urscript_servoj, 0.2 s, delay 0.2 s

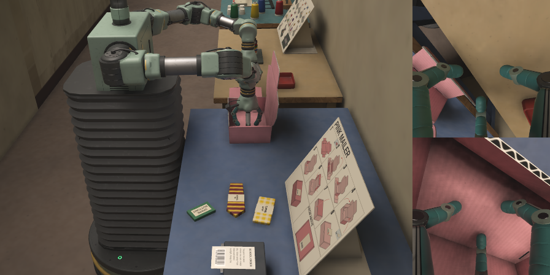R joints 93 1 -122 84 -102 69 150, 479 34 15, 0 0 -100, -3 100 0, 68, tips 0 -42 145, 36 21 144, -36 21 144. L joints 75 62 -86 91 -112 89 93, 488 364 62, 0 -22 -97, -3 97 -22, 62, tips 0 39 141, 34 -19 141, -33 -20 141. Torso joints 346. Base. Camera 433 -1546 980, -7 84 -54, 100 6 -4
servoj([1.6211, 0.0244, -2.1234, 1.4673, -1.7820, 1.2017, 2.6106]) # right
rq_move(134) # right
set_thumb([0.000, -0.042, 0.145]) # right
set_index([0.036, 0.021, 0.144]) # right
set_middle([-0.036, 0.021, 0.144]) # right
servoj([1.3046, 1.0809, -1.4933, 1.5911, -1.9570, 1.5528, 1.6180]) # left
rq_move(143) # left
set_thumb([0.000, 0.039, 0.141]) # left
set_index([0.034, -0.019, 0.141]) # left
set_middle([-0.033, -0.020, 0.141]) # left
set_torso([0.346])
set_base([0.000, 0.000, 0.0000])

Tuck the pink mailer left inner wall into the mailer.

servoj([1.5968, 0.0238, -2.1313, 1.4553, -1.7922, 1.1823, 2.6120]) # right
rq_move(131) # right
set_thumb([0.000, -0.041, 0.145]) # right
set_index([0.037, 0.023, 0.146]) # right
set_middle([-0.037, 0.022, 0.146]) # right
servoj([1.2335, 1.0276, -1.4845, 1.5803, -1.9653, 1.4786, 1.6816]) # left
set_thumb([0.000, 0.039, 0.140]) # left
set_base([0.000, 0.000, -0.0001])
